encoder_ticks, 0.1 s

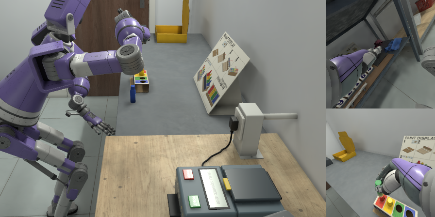R joints 134 31 -73 117 -109 69 -79, 490 84 1071, -3 62 -78, 100 6 0, 14, tips 15 31 124, 24 61 126, 6 60 125, -10 43 56. L joints 71 46 -122 119 -45 -53 96, 245 53 554, 15 -15 -98, -71 67 -22, 29, tips 56 -104 74, 27 -143 97, 4 -153 102, -18 -145 98. Torso joints 306. Base. Camera 127 -1516 1566, 26 84 -47, 96 -28 3
3578,2403,1212,3376,806,2833,1152,14,15,31,124,24,61,126,6,60,125,-10,43,56,2855,2576,659,3397,1537,1447,3137,29,56,-104,74,27,-143,97,4,-153,102,-18,-145,98,306,0,0,2048

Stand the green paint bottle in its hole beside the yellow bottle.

3582,2494,1246,3400,877,2841,1079,0,17,43,121,22,52,123,6,57,124,-10,43,56,2856,2575,659,3397,1538,1447,3137,29,56,-104,74,27,-143,97,4,-153,102,-18,-145,98,306,0,0,2048
